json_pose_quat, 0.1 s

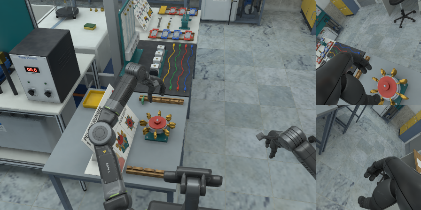R 439 -322 256, 0 0 -100, 100 0 0, 43, tips 15 18 125, 23 75 126, 7 76 126, -10 40 66, -21 39 59. L 639 203 331, 0 0 -100, -83 56 0, 58, tips 15 -11 124, 24 -83 126, 7 -83 126, -10 -40 66, -22 -39 59. Base. Camera -397 8 1210, 74 13 -66, 16 -99 -2
{"right": {"position": [0.439, -0.322, 0.256], "rotation": [0.001, 0.709, 0.706, 0.001], "gripper": 0.043, "thumb": [0.015, 0.018, 0.125], "index": [0.023, 0.075, 0.126], "middle": [0.007, 0.076, 0.126], "ring": [-0.010, 0.040, 0.066], "little": [-0.021, 0.039, 0.059]}, "left": {"position": [0.639, 0.203, 0.331], "rotation": [0.001, -0.471, 0.882, 0.001], "gripper": 0.058, "thumb": [0.015, -0.011, 0.124], "index": [0.024, -0.083, 0.126], "middle": [0.007, -0.083, 0.126], "ring": [-0.010, -0.040, 0.066], "little": [-0.022, -0.039, 0.059]}, "base": [0.000, 0.000, 0.000]}

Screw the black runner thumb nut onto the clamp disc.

{"left": {"middle": [0.007, -0.082, 0.126], "little": [-0.022, -0.039, 0.060]}, "base": [0.000, 0.044, -0.002]}
